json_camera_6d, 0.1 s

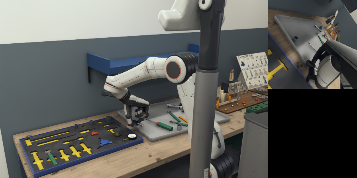R 22 193 1339, 16 97 20, 67 -26 70, 7, tips 24 46 154, 25 84 156, 9 64 89, -15 61 80, -31 59 72. Base. Camera 1436, -1 -96 -29
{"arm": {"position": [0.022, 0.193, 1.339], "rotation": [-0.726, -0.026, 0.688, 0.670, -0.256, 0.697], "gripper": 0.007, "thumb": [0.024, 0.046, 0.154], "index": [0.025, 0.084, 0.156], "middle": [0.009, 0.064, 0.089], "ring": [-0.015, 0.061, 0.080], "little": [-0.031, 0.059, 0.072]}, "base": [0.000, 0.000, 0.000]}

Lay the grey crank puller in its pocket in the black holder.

{"arm": {"position": [0.001, 0.190, 1.345], "rotation": [-0.827, 0.008, 0.563, 0.537, -0.288, 0.793], "gripper": 0.000, "thumb": [0.025, 0.053, 0.152], "index": [0.026, 0.076, 0.153], "middle": [0.009, 0.064, 0.089], "ring": [-0.015, 0.061, 0.079], "little": [-0.030, 0.058, 0.072]}, "base": [0.000, 0.000, 0.000]}
